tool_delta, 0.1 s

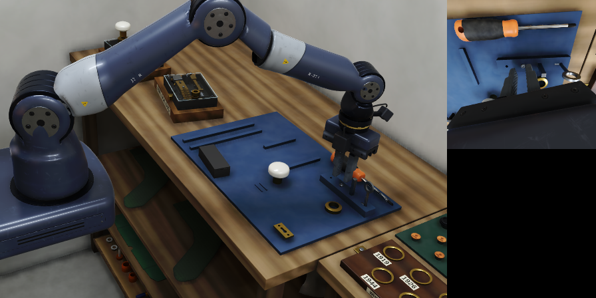R 312 698 1041, -1 100 1, 70 1 -71, 19. Base. Camera 755, 4 53 85, 100 -7 0

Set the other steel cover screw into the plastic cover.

R500504504499500499500 B500500500
